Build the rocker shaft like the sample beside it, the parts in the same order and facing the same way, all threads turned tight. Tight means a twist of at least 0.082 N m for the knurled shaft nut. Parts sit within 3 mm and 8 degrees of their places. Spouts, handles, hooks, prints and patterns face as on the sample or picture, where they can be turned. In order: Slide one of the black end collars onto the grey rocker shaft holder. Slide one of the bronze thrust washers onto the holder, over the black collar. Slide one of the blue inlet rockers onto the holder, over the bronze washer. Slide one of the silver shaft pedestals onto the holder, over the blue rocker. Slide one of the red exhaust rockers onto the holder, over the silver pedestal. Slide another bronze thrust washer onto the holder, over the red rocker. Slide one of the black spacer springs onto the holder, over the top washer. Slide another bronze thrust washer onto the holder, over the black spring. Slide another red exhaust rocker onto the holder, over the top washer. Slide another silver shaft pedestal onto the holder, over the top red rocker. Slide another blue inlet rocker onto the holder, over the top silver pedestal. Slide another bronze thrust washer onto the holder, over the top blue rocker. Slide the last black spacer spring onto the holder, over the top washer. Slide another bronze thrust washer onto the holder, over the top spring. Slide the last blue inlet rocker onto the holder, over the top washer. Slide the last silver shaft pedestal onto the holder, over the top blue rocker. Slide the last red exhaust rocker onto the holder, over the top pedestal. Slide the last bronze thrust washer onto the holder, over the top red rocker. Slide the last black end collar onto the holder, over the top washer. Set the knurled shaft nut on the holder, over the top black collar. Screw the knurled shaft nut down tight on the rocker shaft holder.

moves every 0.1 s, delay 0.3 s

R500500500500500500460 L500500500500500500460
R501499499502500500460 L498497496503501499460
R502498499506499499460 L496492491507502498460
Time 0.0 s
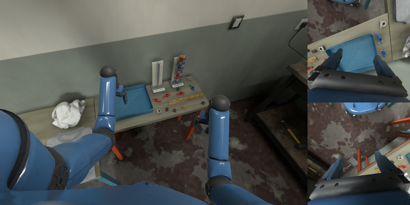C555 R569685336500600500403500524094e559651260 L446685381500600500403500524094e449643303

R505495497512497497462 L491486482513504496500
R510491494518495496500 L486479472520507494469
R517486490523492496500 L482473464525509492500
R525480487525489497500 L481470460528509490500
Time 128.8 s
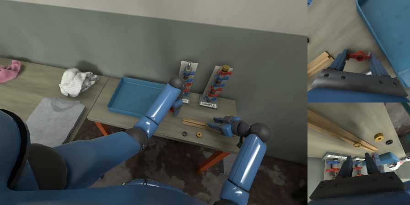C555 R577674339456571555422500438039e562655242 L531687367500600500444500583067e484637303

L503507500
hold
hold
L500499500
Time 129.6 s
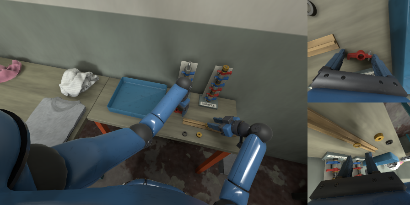C555 R577675339456571555422500438039e562655242 L536687367500600500427500568081e487634304

L498485498512500489500
L498493498518500483500
L497495497522500480500
L497494497523500479500
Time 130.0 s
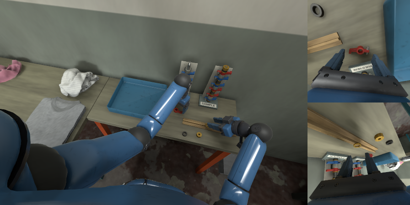C555 R577675339456571555422500437039e562655242 L536680366513598514427500568081e482639299

L498494497521500480500
L498495498518500483500
L499497499513500488500
L499498499508500493500
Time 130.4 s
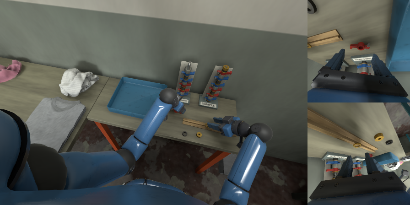C555 R577674339456571555422500437039e562655242 L535678365538583541427500568081e467651280

L499499500504500497500
hold
hold
hold
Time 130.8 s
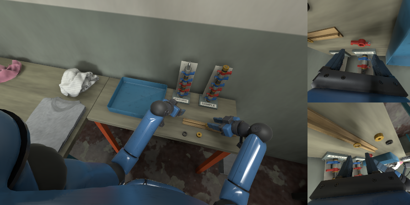C555 R577674339456571555422500438039e562655242 L534677365548571552427500568081e461654272

L502506502
L504513504
L504518505
L503521505500501499500
L502517503
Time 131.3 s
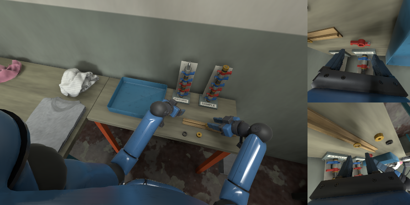C555 R577674339456571555422500438039e562655242 L535680366548571552427500568081e461654272

L500512500
L500507499
L500503499500500500480
hold
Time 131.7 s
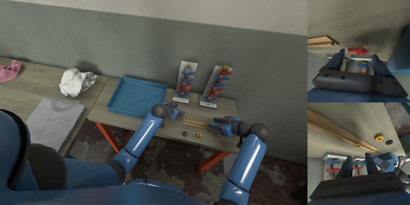C555 R577675339456571555422500438039e562655242 L536687367549571551427501569081e461654272

hold
hold
hold
hold
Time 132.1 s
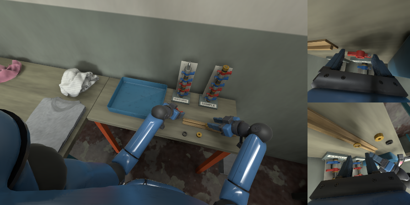C555 R577674339456571555422500438039e562655242 L536688367549571551427501569067e461654272

L500499500500500501493
L500492500
L500483501
L500469501500499500500
L501455502500497499500
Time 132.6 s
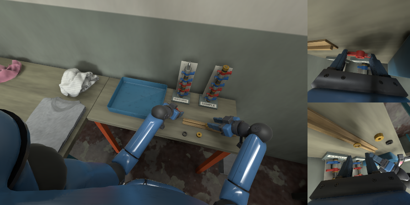C555 R577674339456571555422500438039e562655242 L536687367548571551427500569067e461654273

L502447504500495500500
L503444507500492500500
L504443508500491500500
L504442508500491500500
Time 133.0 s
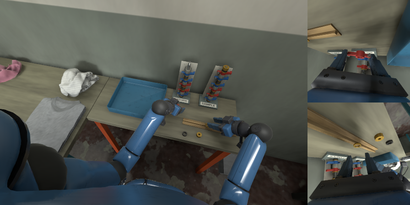C555 R577674339456571555422500438039e562655242 L536669368546571553424500565067e464653276

L504442508500491500500
L504443508501490500500
L504443509501490500500
L505445511500491500500
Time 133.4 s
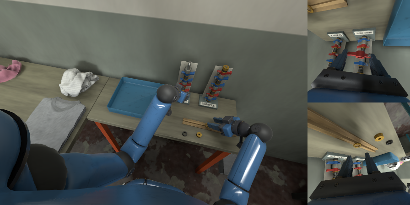C555 R577674339456571555422500438039e562655242 L538643372538571559416500554067e474648287

L507452519500491500500
L510462529500490500500
L512477535500491500500
L513490535500494500500
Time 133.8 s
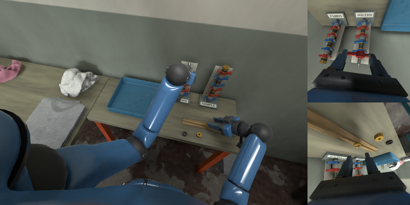C555 R577674339456571555422500438039e562655242 L540619378529571565409500541067e488637300

L509497526501496500500
L505499516501497500500
L502500507
hold
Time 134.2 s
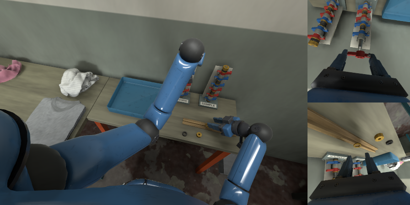C555 R577675339456571555422500438039e561655242 L545613392522571567405500531067e495626308

hold
R498506503 L500505500
R495512506 L500510500
R494517506 L500513500
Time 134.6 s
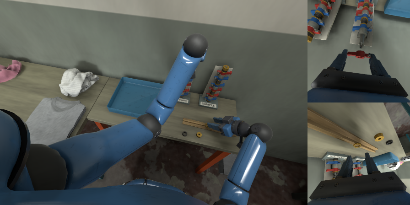C555 R577674339456571555422500438039e562655242 L546613394521571568404500530067e495625309

R495521505 L500514500
R497518503 L500514500
R499512501 L500513500
R500506500 L500515499
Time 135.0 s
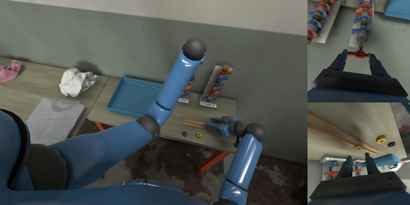C555 R575681342456571555422500437039e561655242 L546618394521571567404500530067e494628307

R500503500500500499478 L500515500
L500512501
R500500500500500500500 L500509501500500500514
hold
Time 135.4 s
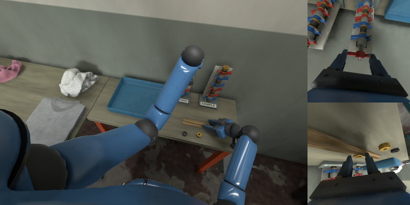C555 R575686342456571555422500437039e561655242 L546625394521571568405500530067e492631306

hold
hold
hold
hold
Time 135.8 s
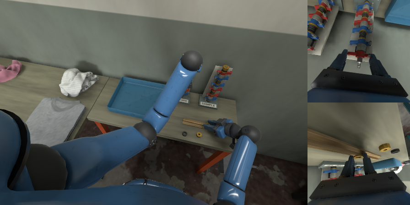C555 R575686342456571555422500437026e561655241 L546627394521571568405500530067e491631305

R500498500 L499500498
R500491500 L497498491
R499481501 L495498482500501500500
R497466505500503500500 L492501470500503500500
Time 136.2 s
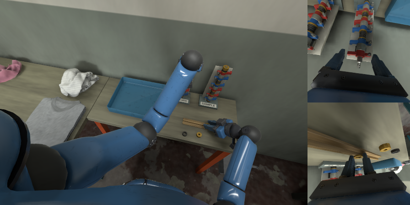C555 R575686342456571555422500437026e561655241 L546627394521571568404500530081e491632304

R494453511500507500500 L491507460500505500460
R489448520500512500500 L494521456500510500460
R484448528500516500500 L498535455500515500460
R483449531500517500500 L499543455499517500500
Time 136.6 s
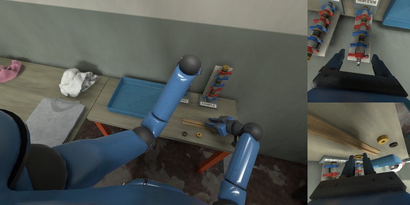C555 R574674344458571557420500440026e561654244 L543627384523571567405500533081e487638297

R483449531501518500500 L499544455499518500465
R483449531501518500500 L499544455500519500500
R483449531500518501500 L499543455500518500500
R483449531500518501500 L500543455500518500500
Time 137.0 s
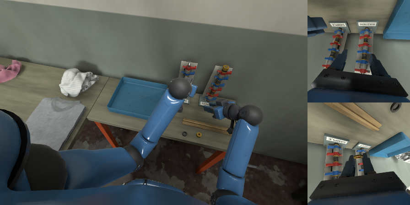C555 R567651356473571565408500461026e562652256 L542643364537571560415500553052e473650280

R482450532501518500500 L500542455500518500500
R480456536501519500500 L499539459499516499500
R477464540500520500500 L499534465499514499500
R476477541500518500500 L499524475500510500500
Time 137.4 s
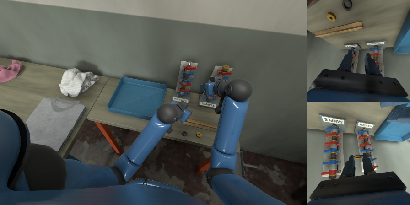C555 R559626372495571570400500492026e558643277 L542665341554571546436499577039e457655264

R477488539500514500500 L499514485500506500500
R484496529501509500500 L500507493500503500500
R491500517501506500500
R497501507
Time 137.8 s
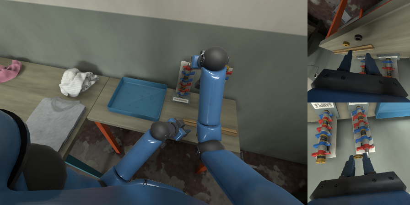C555 R548614390514571569402500519026e548630294 L542676329561570536449500586039e449655256

hold
hold
L500499500
R500501500501500499500 L501500500
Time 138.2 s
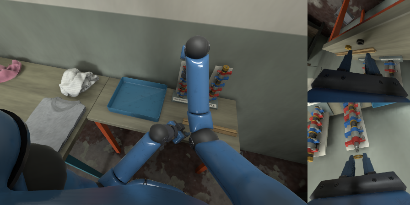C555 R546614395517570569403500525026e545628297 L541677329561571536450500586039e448655256

R500506501506500498500 L504505502
R500510500512500497500 L506511504
R500511499515500496500 L507517504
R500510498515500496500 L506521503
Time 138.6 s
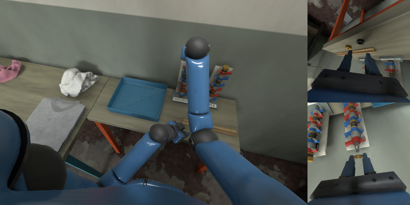C555 R546615395518569570403500525026e545630295 L542677329561570536450500586039e449655256

R500507498511500498500 L503518501
R499505499 L501513500
R500504501497500500500 L500507500
R501504503491500502500 L500503500500500500477
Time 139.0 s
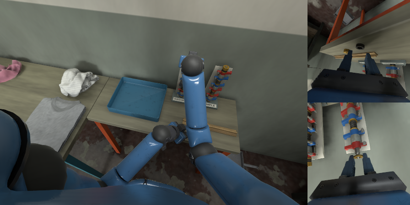C555 R546620394521552583403500525026e545639283 L545685331561571536450500586039e450655257

R501504503486500504500
R501505503484500504500
R500505502488500503500
R500505501493500501513
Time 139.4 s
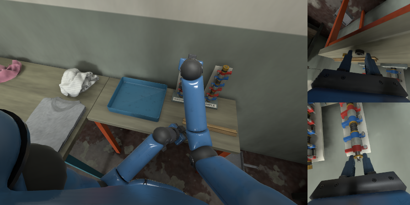C555 R546622395519561577403500525026e545636288 L545688331561570536450500586031e450655257

hold
hold
hold
L500499500
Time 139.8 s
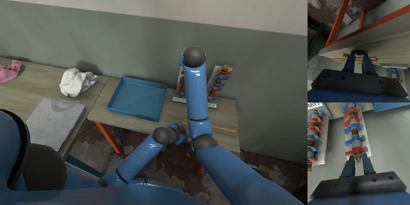C555 R546624395518571568403501525026e545632293 L545688331561571536450500586024e449655257

L500492500
L499483501
L496471505500499500500
R500499498 L491463511500497500500
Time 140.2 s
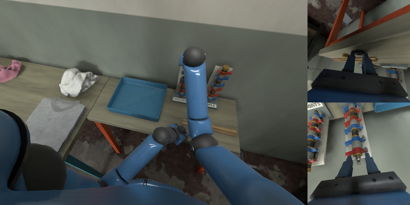C555 R546624395518571568403501525039e545632293 L545687330561571536450500586024e450655257

R498498492 L481464521500494500500
R496498484 L472468532500491500500
R495500472 L468470537500490500500
R497504463 L466470539500489500500
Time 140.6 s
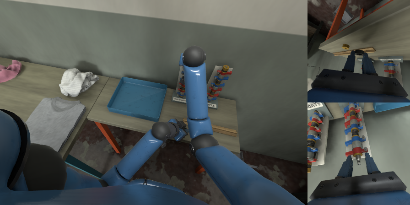C555 R545623393518571569403501525039e545632292 L540672336559571539446500584024e452655259

R503517460 L466470539500489501500
R509530460 L467470539500489501500
R513538459 L468469539500488500500
R515540459 L470467539501488500500
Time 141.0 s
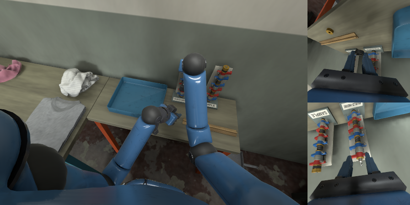C555 R545626379518571569403501524039e546640282 L525659353553571547433501574024e456655266

R515540459 L478462538500488501500
R514540459 L489457536500488501500
R514540459 L501453532500488500500
R515540459 L512450529500488500500
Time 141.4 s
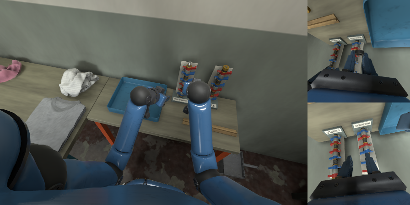C555 R551644360518571569403500524039e551652258 L513644370543571556421500561024e461652281

R515540458 L520452527500488500500
R514539459 L528456526501488500500
R512535463 L539468523501489500500
R510529469 L548481519500489500500
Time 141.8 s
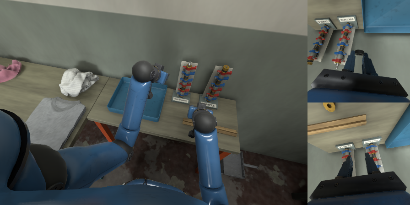C555 R556660344518571569403501525039e556655230 L515625382534571562412500548024e474641301

R507521479 L549492514500490500500
R505513488 L543498510501493500500
R502506494 L530500507501496500500
L518501504500497499500
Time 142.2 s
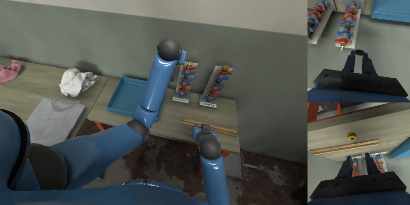C555 R561674329518571569403501525039e557653211 L534613392522571567405500531024e490628310

L508501501
L502500500501500500500
hold
hold
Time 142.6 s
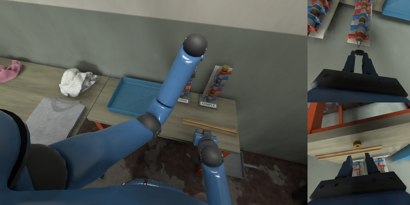C555 R562677327518571568403501525039e557652208 L546613395517571568403501524024e496624310

R501505504 L500507500
R502512507 L500513501
R502518508 L500515501
R502520508 L499515500
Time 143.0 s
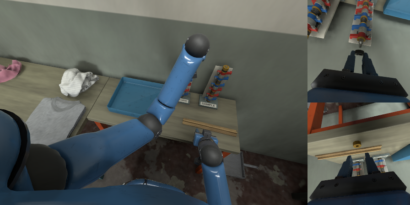C555 R562678327518571568403501525039e557652209 L546614395517571569403500524024e496625309

R501517504 L500514499
R500512500 L500510500500500500516
R500508499 L500507500
R500504500500500501482
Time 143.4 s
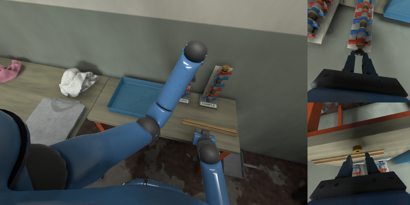C555 R563686330518571568403501525039e557653211 L546620395518570569403500525024e494628307

L500501501
hold
hold
hold
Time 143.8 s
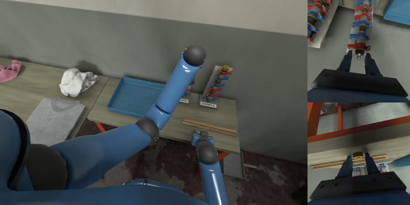C555 R563688330517571569403500525039e557653210 L546622395517571569403500524040e493629306

hold
L500500499
L498499492
R500498500500500500490 L495497484
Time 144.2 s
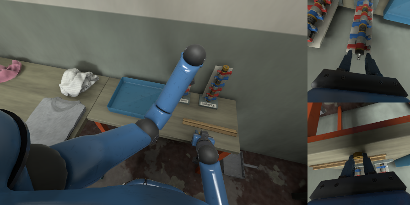C555 R563688330517571569403500525027e557653210 L546622395517571569403500525040e493629307

R500492500 L489497476
R500482501 L482500471
R499468504 L470509479
R497456511 L457518490
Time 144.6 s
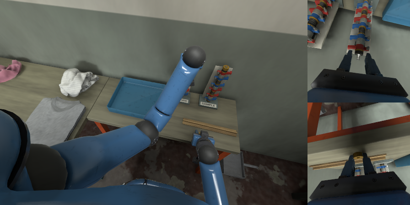C555 R563687330517571568403500525027e556653210 L544621390517570569403500524040e492632303

R493452522 L449523496
R491452531 L446525497
R491453535 L445525497
R491453535 L446524496
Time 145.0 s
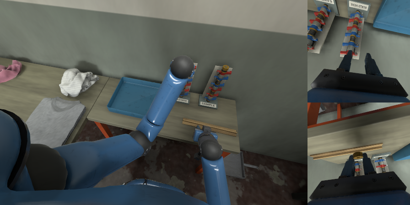C555 R562672334517571569403500525027e556655221 L528626382518570569403500525040e480642296

R491453534 L451522496
R491452534 L458519496
R491453534 L471513498
R491453534 L483508499
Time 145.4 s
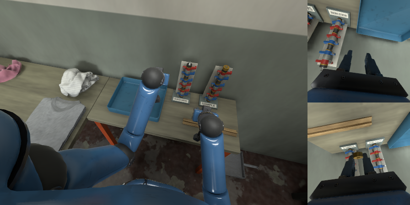C555 R558648351517571568403500525027e554654247 L502639380518571569403500525040e465650286

R491453535 L492503500
R491455536
R489461541
R487469545
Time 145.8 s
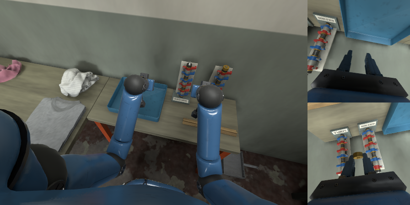C555 R554629365517571568403500525027e550645274 L493643380518571569403500525040e460652282

R487481544
R488492540
R492497529
R495499517
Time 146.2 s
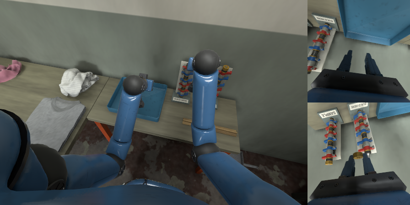C555 R549614383517571568403500525027e546631293 L493643380517571569403500525040e460652282

R498501507
hold
hold
R500500500
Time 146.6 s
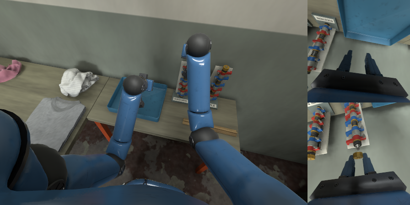C555 R546612395517571568403500525027e545626298 L493643380517571569403500524040e460652282

hold
R500503500
R500507500
R500508500
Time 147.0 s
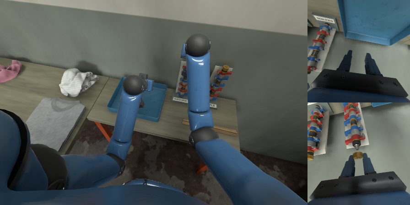C555 R546613395517571568403500525027e545627298 L493643380517571569403500525040e460652282

R500506500
R500506500
R500506500
R500505500
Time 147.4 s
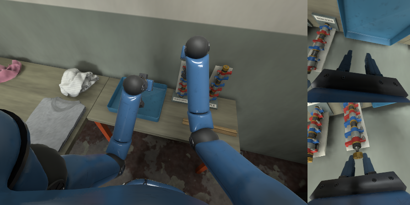C555 R546616395517571568403500525027e545628297 L493643380517571569403500525040e460652282

R500503500
hold
hold
R500500500
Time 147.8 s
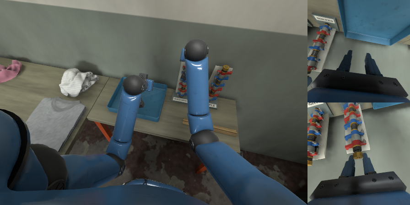C555 R546618395517571569403500525027e545629296 L493643380517571569403500525040e460652282

hold
hold
hold
R500500500500500500510
R500500500500500500508
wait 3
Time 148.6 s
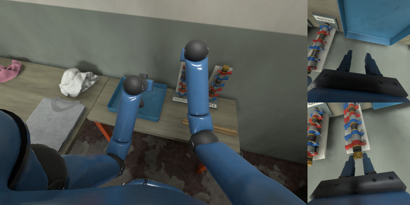C555 R546618395517571568403500525027e545629296 L493643380517571569403500525040e460652282

hold
R500500500502500499500
R499501499505500498500
R499502498510500497500
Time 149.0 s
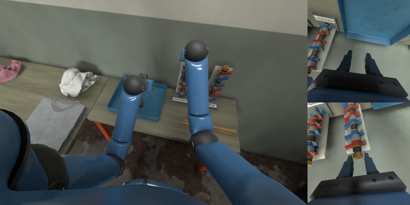C555 R546618395517571568403500525035e545629296 L493643380517571569403500525040e460652282

R499503497517500496500
R499502496522500495500
R499501495523500494500
R499501496521500495500
